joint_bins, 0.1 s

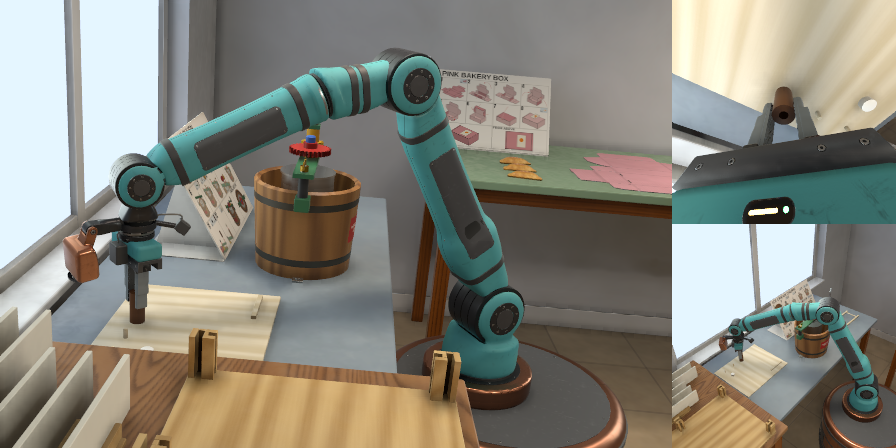R joints -36 24 90 0 66 -14, 717 473 56, 0 0 -100, -77 64 -1, 27. Base. Camera 168 1664 645, 15 -94 -31, -98 -18 8

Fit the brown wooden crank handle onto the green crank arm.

128 127 127 128 130 128 0 128 128 128
